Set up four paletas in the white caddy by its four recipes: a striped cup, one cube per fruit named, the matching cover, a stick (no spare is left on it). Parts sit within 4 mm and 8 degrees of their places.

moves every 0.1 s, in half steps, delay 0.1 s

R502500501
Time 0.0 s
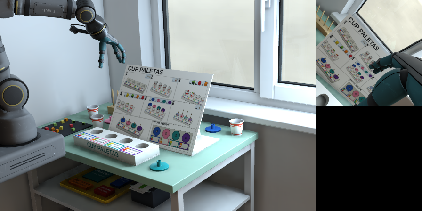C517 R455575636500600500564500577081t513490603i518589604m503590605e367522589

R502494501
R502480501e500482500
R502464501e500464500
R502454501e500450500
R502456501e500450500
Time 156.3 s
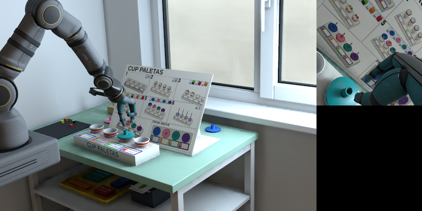C517 R465630641500600501568500574013t513521605i513557605m505536562e418524579

R608418488
R613430487
R613442487
R598452489e528526519
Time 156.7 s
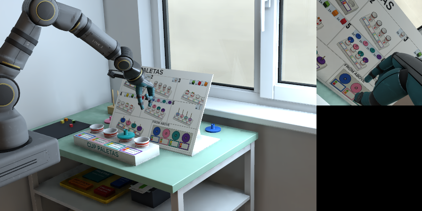C517 R485614639499600501568500574013t513521605i513557605m505536562e414523582

R579462489e526524516
R547476496
hold
hold
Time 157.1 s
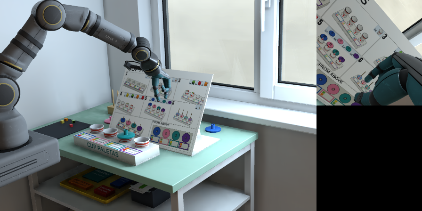C517 R498608637499600500568500574013t513521605i513557605m505536562e419527585

R501500498
hold
hold
B500494500
B501482500
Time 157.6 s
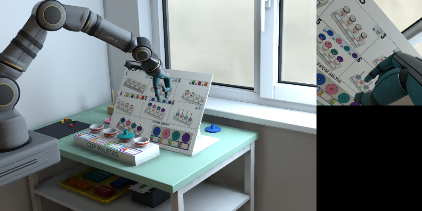C517 R498608637499600501568500573013t513521605i513557605m505536562e419527585

B503469500
B504458501
B505448501
B505441501
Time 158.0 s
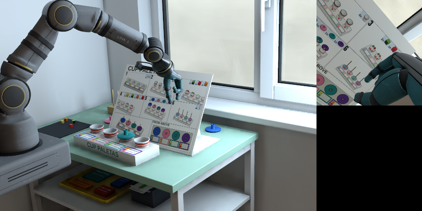C517 R510608629499600501568500574013t513521605i513557605m505536562e429527578

B505437500
B505436500
B505437501
B505441501
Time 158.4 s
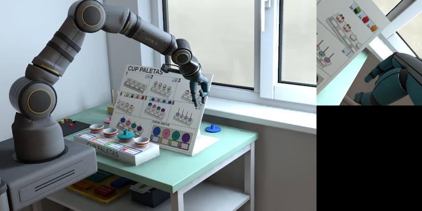C517 R529608616499600501568500574013t513521605i513557605m505536562e450527563

B505448501
B504457500
B503468500
B502480500
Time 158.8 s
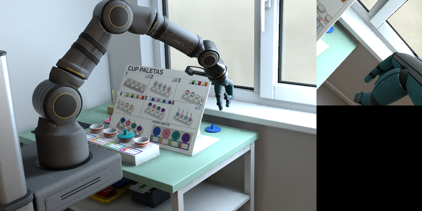C517 R549608602499600501568500574013t513521605i513557605m505536562e468527551

hold
R496498502498500499500
hold
hold
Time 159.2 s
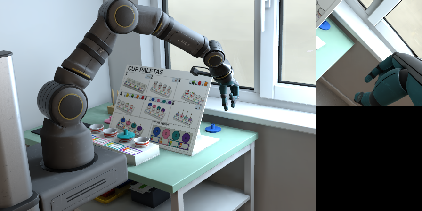C517 R551608600500600500567500574013t513521605i513557605m505536562e473527548

R503500499
hold
hold
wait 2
B501496504
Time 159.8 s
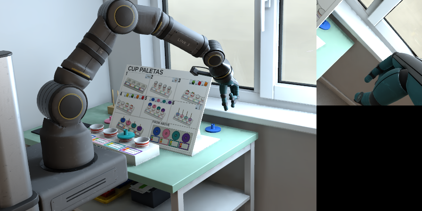C517 R551608600500600500567500574013t513521605i513557605m505536562e472527548

B502491510
B503485516
B504480522
B505474529
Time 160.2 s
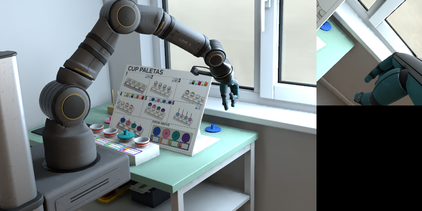C517 R552608602500600500566500576013t513521605i513557605m505536562e475527548

B506469535
B508464540
B509459545
B511454550
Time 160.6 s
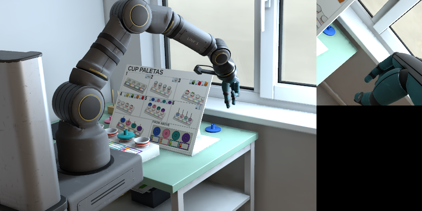C517 R554608608500600500558500582013t513521605i513557605m505536562e482527546

B512450556
B513446560
B514442564
B515439568
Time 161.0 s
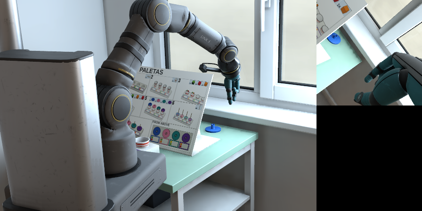C517 R557608619500600500544500590013t513521605i513557605m505536562e496527546

B516436572
B516434574
B517432577
B518430579
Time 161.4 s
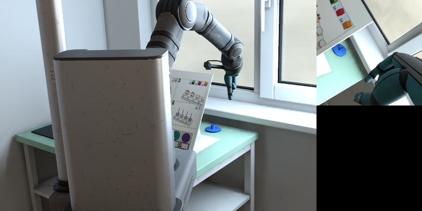C517 R557608632500600500524500597013t513521605i513557605m505536562e513527549

B519428580
B519427581
B519427582
B519427582
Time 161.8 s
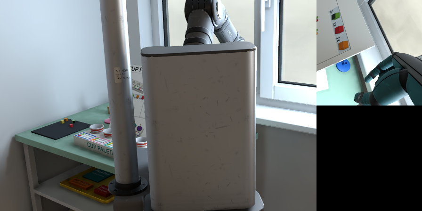C517 R555608646500600500504500600013t513521605i513557605m505536562e531527556

B519427582
B518428581
B518429579
B517431577
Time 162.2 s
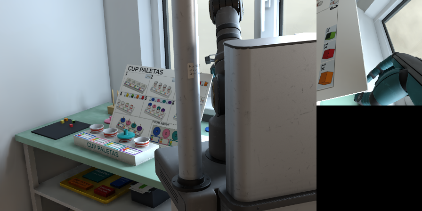C517 R547608663500600500476500597013t513521605i513557605m505536562e547527568

B517433575
B516436572
B515438569
B514441566
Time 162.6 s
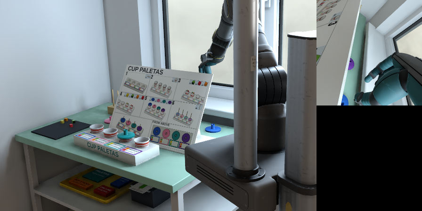C517 R538608674500600500455500589013t513521605i513557605m505536562e558527582

B514445562
B513449557
B511453552
B509458547
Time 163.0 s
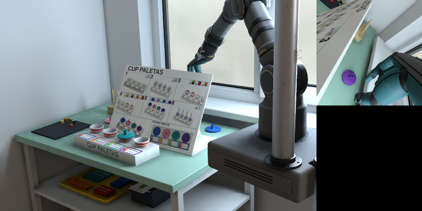C517 R529608682500600500440500580013t513521605i513557605m505536562e566527595

B508463541
B507468536
B506473530
B504478524
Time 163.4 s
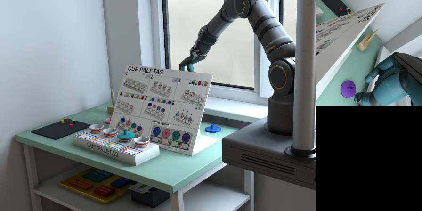C517 R522608686500600500431500572013t513521605i513557605m505536562e569527605

B503484518
B502490512
B501495505
hold
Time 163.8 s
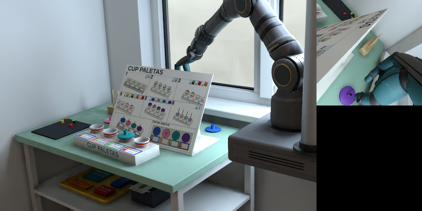C517 R518608688500600500426500567013t513521605i513557605m505536562e570527609

hold
hold
hold
R498502527498506503500i500501500
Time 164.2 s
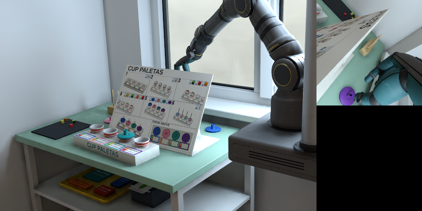C517 R518608688500600500426500567013t513521605i513557605m505536562e570527610

R498510553494510506500t500499500i500502500
R496538580492516509500
R496568587491518511500
R496596580492520514500
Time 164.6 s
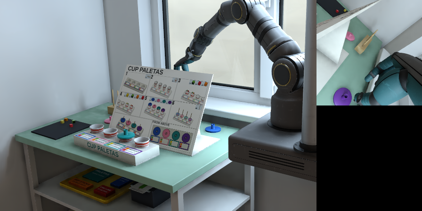C517 R517611698496600496430500572015t513520605i513559606m505536562e569533615

R497612566492522514500
R499622547492522514500
R500622531493520512500
R501608517494518510500
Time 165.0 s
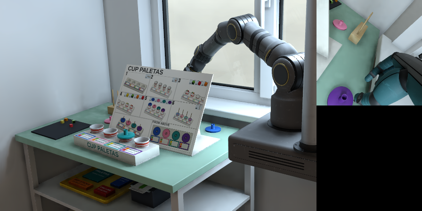C517 R516631708488599491440500580015t513520605i513559606m505536562e567551626

R502586508495514509500
R501552503
hold
hold
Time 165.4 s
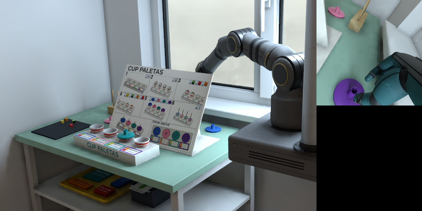C517 R516645710483598489446501584015t513520605i513559606m505536562e567562631

R502500501500502500500
hold
R500500500
hold
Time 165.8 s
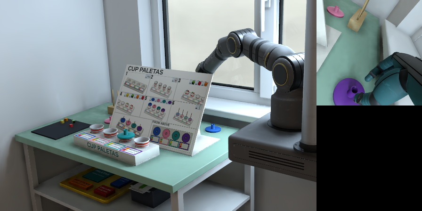C517 R516645710483598489447500585015t513520605i513559606m505536562e567563631

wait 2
R497518498
R493534496
R493544496502498501500
R493536496
